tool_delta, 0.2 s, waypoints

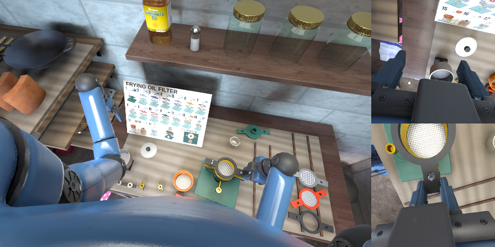R 264 765 185, -23 97 10, 34 -2 94, 27. L -354 704 439, 0 100 0, 98 0 -19, 94. Base. Camera 1734, 0 87 49, 100 0 0

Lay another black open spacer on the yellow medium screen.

R499500501501501500474 L501500501 B500500500
